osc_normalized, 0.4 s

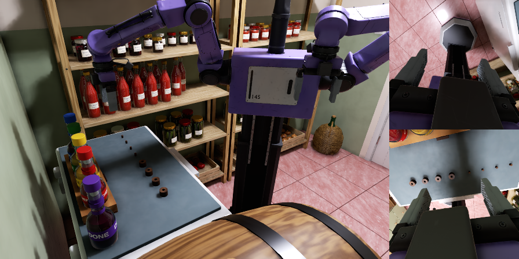R 312 -595 1164, 1 0 -100, -75 -66 0, 94. L 320 103 1239, 0 0 -100, 0 -100 0, 94. Base. Camera 1124 -124 1522, -87 -16 -47, -18 98 0

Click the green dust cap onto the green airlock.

[-0.012, 0.021, 0.001, 0.000, 0.000, 0.000, -1.00, 0.000, 0.000, 0.000, 0.000, 0.000, 0.000, -1.00, 0.000, 0.000, 0.000]
